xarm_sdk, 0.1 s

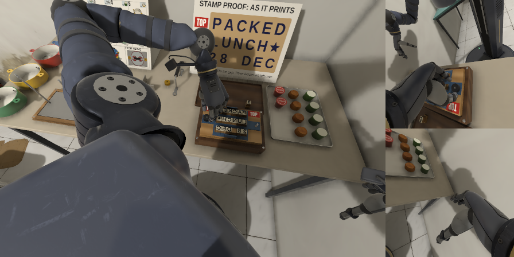R 457 -146 111, 0 0 -100, 100 0 0, 96, tips 15 -12 123, 21 106 124, 4 106 125, -13 107 122, -28 104 102. L 310 293 94, 0 0 -100, 19 98 0, 20, tips 15 -22 124, 15 -71 126, 7 -43 74, -10 -40 66, -21 -39 60. Base. Head 56 60. Camera 86 56 548, 28 41 -87, 83 -56 0
right.set_servo_cartesian([457.4, -146.1, 110.8, -180.0, 0.0, 90.0])
right.set_gripper_position(850)
right.move_thumb(14.9, -12.0, 123.1)
right.move_index(21.1, 105.7, 124.2)
right.move_middle(3.9, 106.3, 125.3)
right.move_ring(-12.5, 106.7, 121.6)
right.move_little(-28.1, 104.4, 102.2)
left.set_servo_cartesian([310.4, 292.7, 94.0, 179.8, 0.2, 169.3])
left.set_gripper_position(178)
left.move_thumb(14.7, -22.0, 124.2)
left.move_index(15.0, -71.1, 126.0)
left.move_middle(6.6, -43.1, 74.2)
left.move_ring(-9.8, -40.1, 66.1)
left.move_little(-21.4, -39.1, 59.5)
base.move(0.0, 0.0, 0.0)
head.move(56.0, 60.0)

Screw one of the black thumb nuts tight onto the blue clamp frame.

right.set_servo_cartesian([458.2, -146.5, 110.2, -180.0, 0.0, 90.0])
left.set_servo_cartesian([311.3, 292.3, 94.0, 180.2, 0.0, 179.2])
left.set_gripper_position(177)
left.move_thumb(14.7, -21.9, 124.2)
left.move_index(15.0, -71.1, 125.0)
left.move_middle(6.6, -43.1, 74.3)
left.move_ring(-9.9, -40.2, 65.8)
left.move_little(-21.4, -39.2, 59.3)
base.move(-0.2, 0.0, 0.0)
head.move(55.9, 60.0)
